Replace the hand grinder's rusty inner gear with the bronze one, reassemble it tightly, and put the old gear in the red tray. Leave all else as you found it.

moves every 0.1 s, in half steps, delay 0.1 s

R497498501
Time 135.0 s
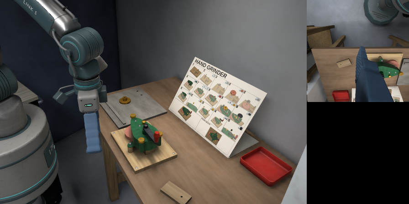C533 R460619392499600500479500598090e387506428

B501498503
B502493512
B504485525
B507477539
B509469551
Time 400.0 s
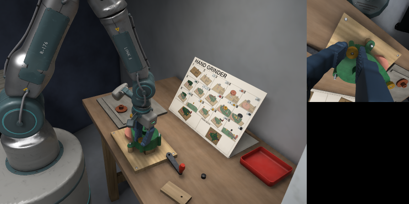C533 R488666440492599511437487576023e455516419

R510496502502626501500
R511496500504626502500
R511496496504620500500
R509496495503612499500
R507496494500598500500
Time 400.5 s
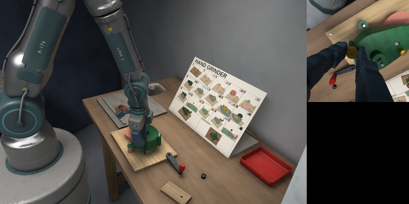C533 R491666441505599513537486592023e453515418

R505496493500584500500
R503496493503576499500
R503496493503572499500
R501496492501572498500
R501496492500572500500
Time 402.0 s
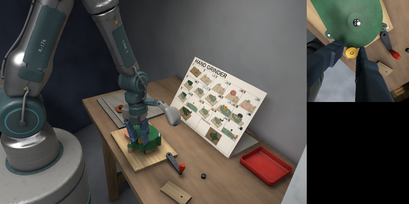C533 R493666436513599495591486462030e450515422

R498498499
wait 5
R496500500
hold
hold
R498498504500466500500
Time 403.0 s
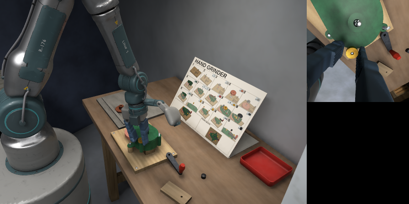C533 R493666436513599495591486462030e450515422

R501496507500432500500
R502496510500414500500
R500496511501418498500
R498496510501424498500
R494496508499426497500
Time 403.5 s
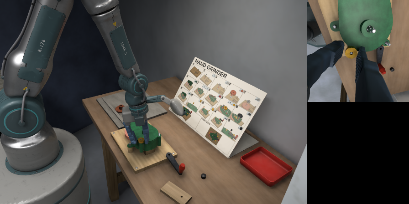C533 R494666438514599502598486511030e450515421

R494498508498426499500
R492498508500424500500
R491498507500424500500
R489496506500422500500
R486498507500412500500
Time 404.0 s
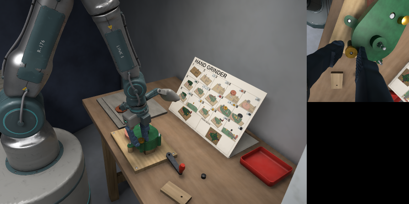C533 R493666440510599509572486568030e451515419

R486498507500402500500
R485498504500390500500
R482498501500382500500
R480498496500376500500
R481498494500374500500
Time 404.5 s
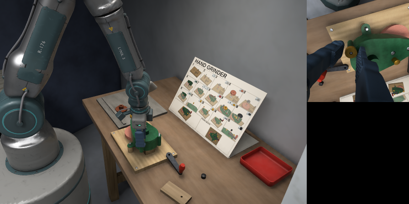C533 R489666441500599514494486599030e453515418

R484498491500372500500
R486498487497374501500
R489498485497374501500
R490498483498374499500
R494498482498374499500
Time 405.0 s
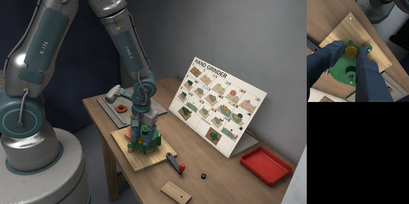C533 R486666439488599506409486539030e455516420

R499498482498374499500
R504498485498376499500
R506498485498376499500
R508496486496376498500
R511498489496374498500
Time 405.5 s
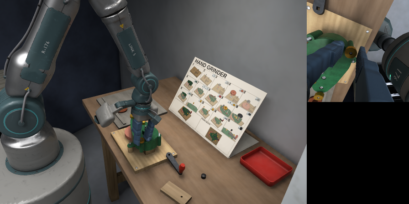C533 R487666435489599492424487436030e454517422

R513498495499374497500
R514498497499374497500
R514498502499376497500
R512498507498378499480
R508498508499414497500
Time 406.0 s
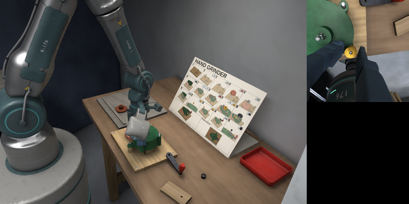C533 R491666433503599487523487404030e452516423

R500498504499462497500
hold
hold
hold
hold
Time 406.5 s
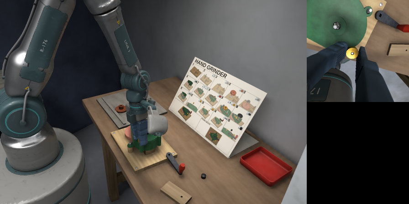C533 R492666435509599489557486419023e451516424

hold
R493498497502550501500
R487498494502600501500
R483498495502628501500
R483498499502628501500
R482498501502628501500
